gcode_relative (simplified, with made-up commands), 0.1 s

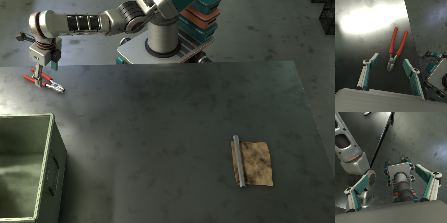R 415 56 279, 0 0 -100, 0 -100 0, 144. L 719 116 75, 11 -22 -97, -93 -37 -2, 82. Camera 1023 1064 1083, -42 -42 -81, -73 68 2

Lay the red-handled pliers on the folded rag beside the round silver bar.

T2 G91 G1 X-0.1 Y-7.3 Z-7.2 A-0.2 B0.1 C-0.8 S82.3
